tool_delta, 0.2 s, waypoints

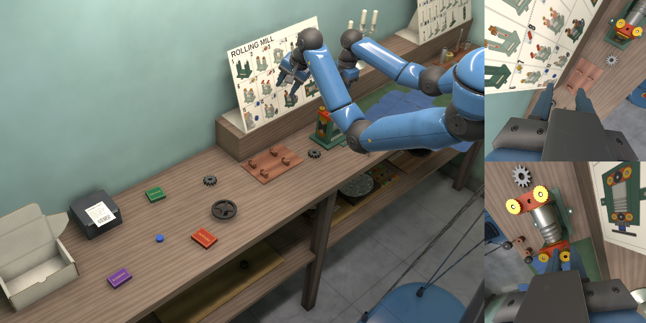R 386 1054 1564, 0 100 -1, -49 0 87, 19. L 154 907 1383, -23 92 31, 80 36 -49, 44. Base. Camera 1224, 1 67 74, 100 -1 0

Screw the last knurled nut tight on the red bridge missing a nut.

R501499505500499500481 L500500500 B500500500
